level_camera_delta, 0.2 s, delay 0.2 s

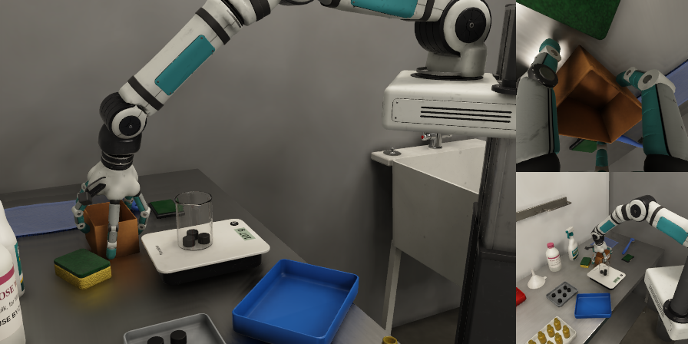R -313 410 947, -26 94 22, -30 -30 91, 156, tips 0 -93 146, 43 -14 147, 53 73 147, -44 60 148, -57 -18 149. Camera 1364, 0 30 95, 100 0 0

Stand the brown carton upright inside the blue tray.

R501496500500500500498t500501500i494502499m500500500r501499500l503500500
